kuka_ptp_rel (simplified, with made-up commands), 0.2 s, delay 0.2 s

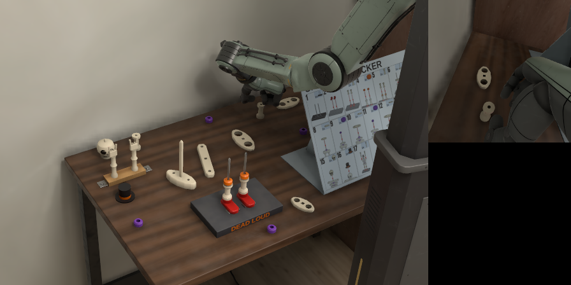R joints -29 18 60 -40 -86 133, 588 107 71, 31 -2 -95, -4 -100 0, 20, tips 22 29 128, 23 84 131, 8 53 90, -13 49 80. Torso joints 775. Base. Camera -1049 776 1216, 76 -25 -60, -28 -96 3

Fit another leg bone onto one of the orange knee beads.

PTP_REL {A1 0.91, A2 1.89, A3 -5.56, A4 -0.52, A5 3.39, A6 1.78}
GRIP(20.5)
